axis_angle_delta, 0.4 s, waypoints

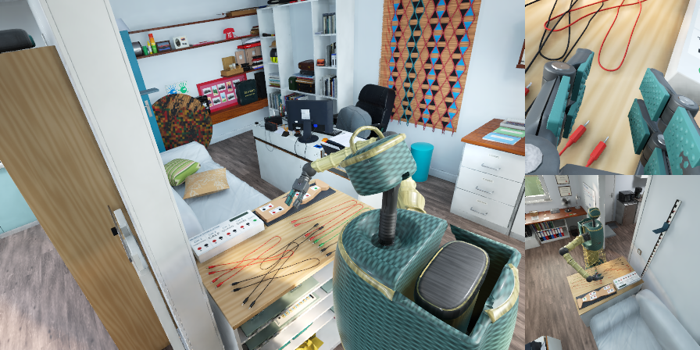R 763 -317 976, -9 83 -56, 99 11 0, 44. Base. Camera -257 654 1954, 69 -54 -48, -66 -74 -13

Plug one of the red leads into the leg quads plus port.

position: 1.6 -3.5 -8.5; rotation: 0.55 -0.06 -0.83 27.8
base: 0.0 0.0 0.0
